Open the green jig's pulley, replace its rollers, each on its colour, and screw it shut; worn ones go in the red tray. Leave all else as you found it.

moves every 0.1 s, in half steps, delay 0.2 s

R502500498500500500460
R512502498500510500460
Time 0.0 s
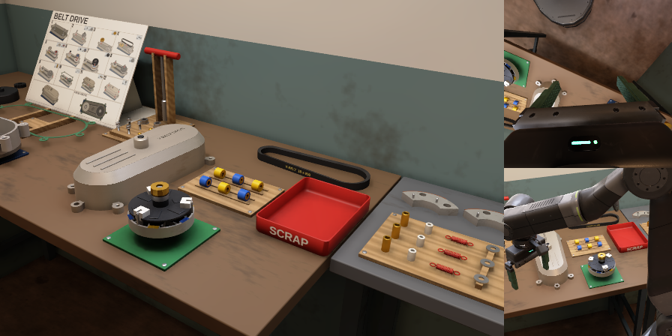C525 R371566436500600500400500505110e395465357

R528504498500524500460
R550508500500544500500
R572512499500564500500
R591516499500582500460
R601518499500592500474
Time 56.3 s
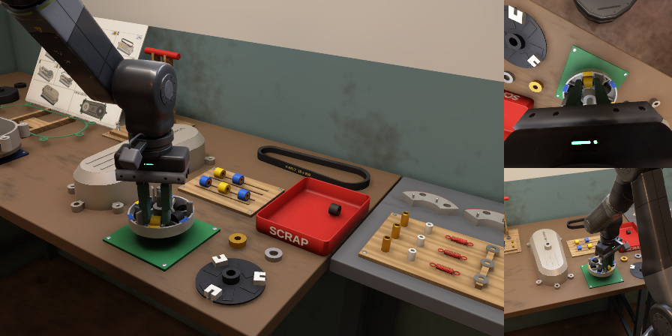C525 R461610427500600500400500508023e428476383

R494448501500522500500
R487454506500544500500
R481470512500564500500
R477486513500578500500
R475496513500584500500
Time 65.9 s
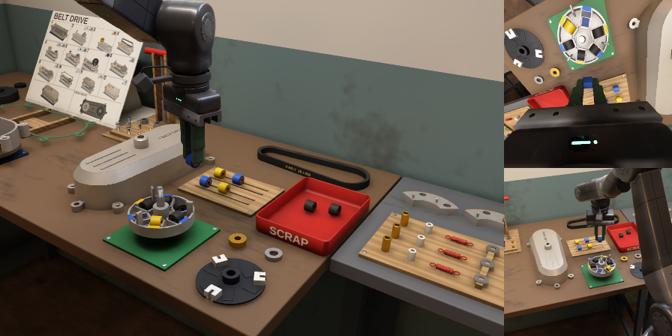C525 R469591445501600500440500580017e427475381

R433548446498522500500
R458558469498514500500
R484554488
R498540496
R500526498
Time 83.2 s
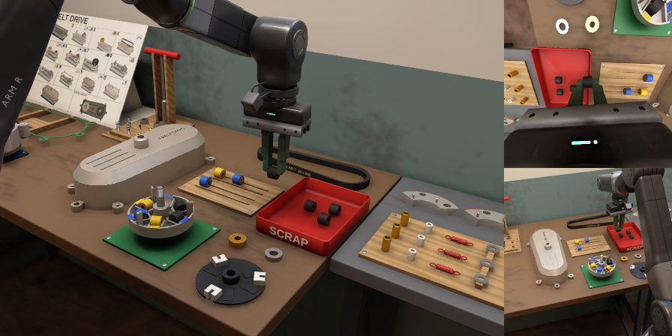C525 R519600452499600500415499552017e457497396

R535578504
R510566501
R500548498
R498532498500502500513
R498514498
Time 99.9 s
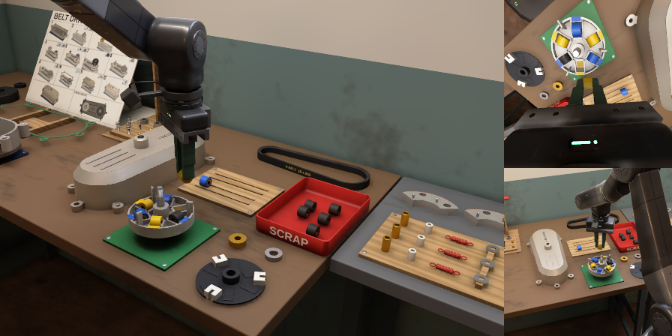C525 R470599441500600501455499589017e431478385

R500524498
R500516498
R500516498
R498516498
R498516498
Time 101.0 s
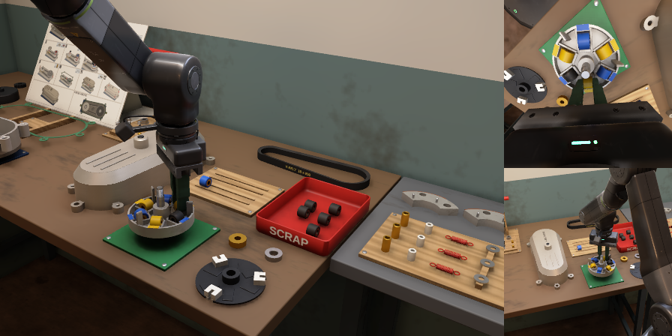C525 R469610440500600500456500590017e433482390

hold
hold
R501494496
R501474496
R498452498500504500500
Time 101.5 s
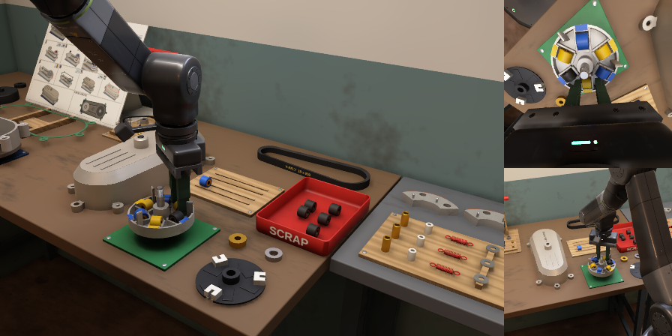C525 R469610440500600501456499590022e433482390

R497446490500522500500
R496452484500544500500
R497470476498566500500
R496486472498580500500
R496494470500584500500
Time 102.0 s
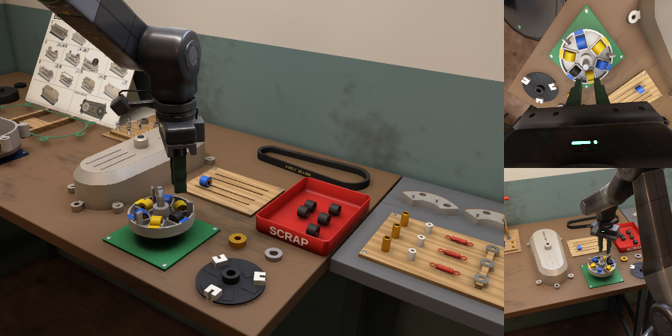C525 R469599437500600500486500599023e430476382

R496500470500582498500
R497510474500572500500
R497520480500556500500
R498528488500532500500
R499530496
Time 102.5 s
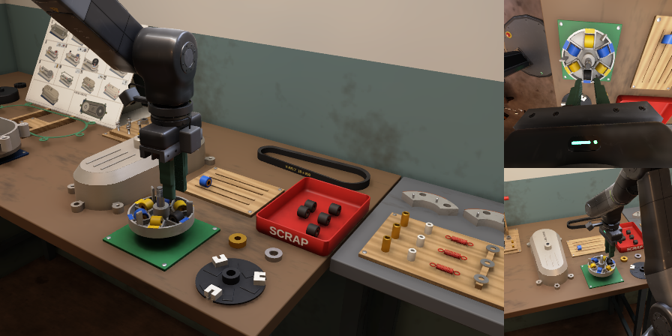C525 R468601430500600500552500585023e430475379

R500530500
R500528502
R500522500
R500518498500500500477
R498510498
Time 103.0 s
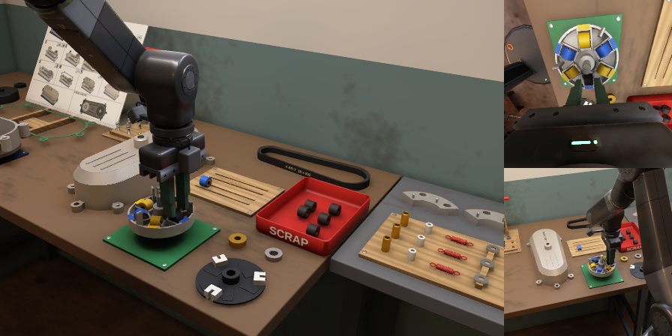C525 R469609430500600500556500583023e432478384

hold
hold
hold
hold
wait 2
R500488498
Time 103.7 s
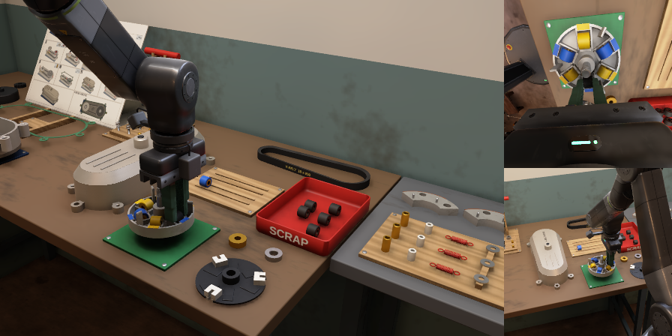C525 R468610430500600500556500583017e432479385

R500474498
R500460498
R502454500500496500500
R525452505500478500500
R552454512500454500500
R581472518500428500500
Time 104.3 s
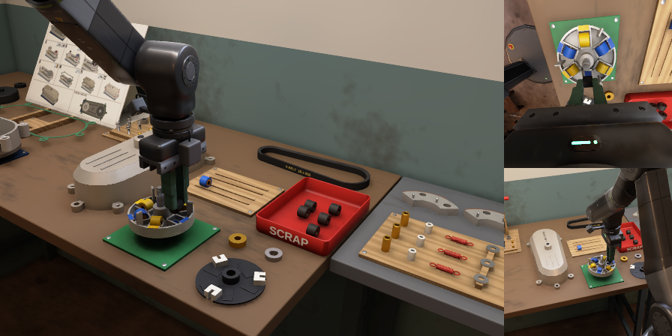C525 R469601431500600500553500585017e431475380

R602490523500410500500
R610498526500404500500
R612500526502402498500
R610504526502400498500
R606514525500402498500
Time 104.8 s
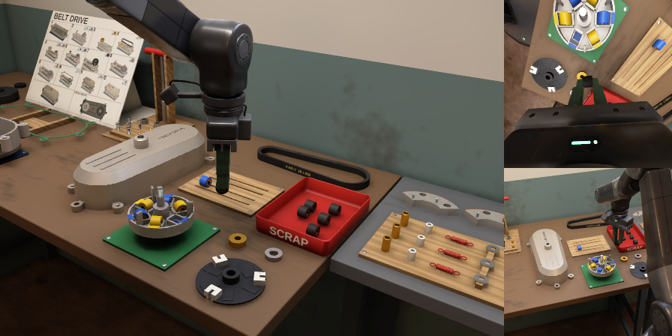C525 R495596437499600500482500598017e445483385

R591544521500418500500
R570572515500436500500
R539580507502462498500
R512572502502484498500
R500552498
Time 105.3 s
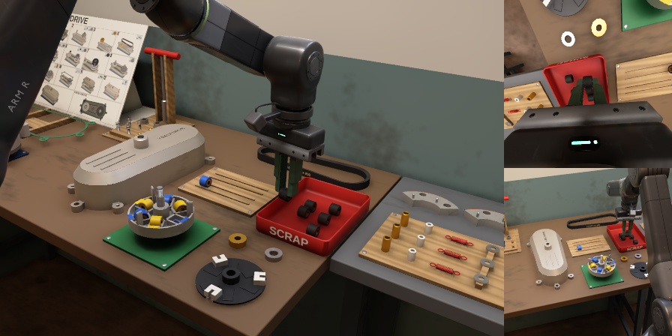C525 R520610443500600500419500558017e461499395

R498532498500500500513
R498514498
hold
hold
hold
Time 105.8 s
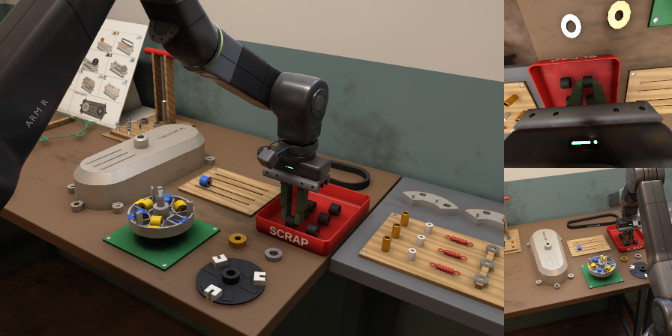C525 R520619443500600500418500557017e463503397

hold
hold
hold
R498474498500500500506
R494448501
R478432517
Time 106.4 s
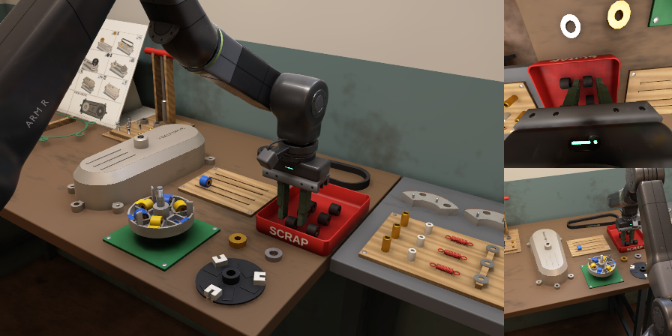C525 R520617443500600500418500557036e462502397

R456430536
R434454555
R418482569
R413498576500498500500
R413498574
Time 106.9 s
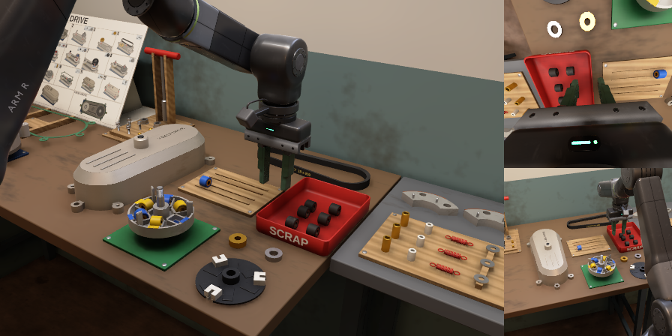C525 R507604455500600500418500557036e452496398

R412498572
R411500574
R414506571502500500500
R423514564
R451528541
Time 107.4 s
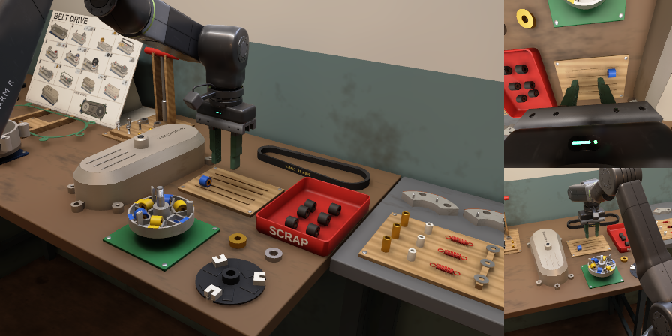C525 R481605477500600500417500556036e440500408

R478536517
R494526503
hold
hold
hold
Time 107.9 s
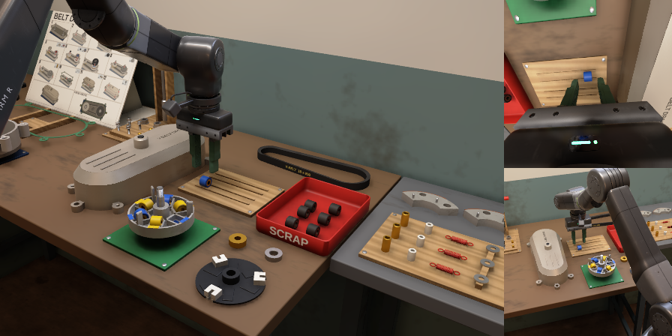C525 R477611481500600500417500556036e437504412

R499512496
R498526496
R498532496
R498528498
R498516498
R498504498
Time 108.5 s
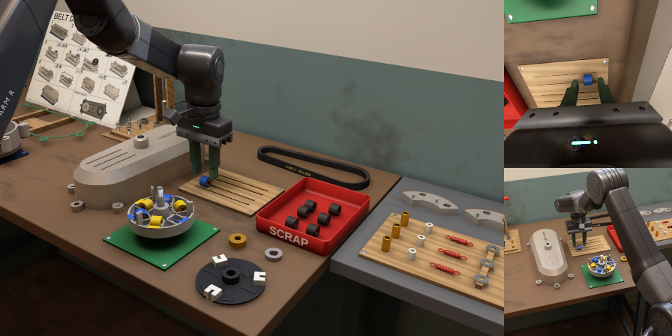C525 R477617481500600500417500556036e437507414

hold
R500498498500500500464
hold
hold
hold
hold
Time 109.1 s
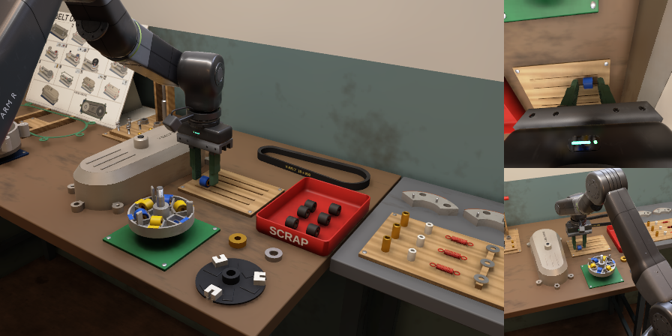C525 R477618481500600500417500556018e438507415

hold
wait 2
R498474498
R497446494500498500500
R496418480500484500500
R493408461500466500500
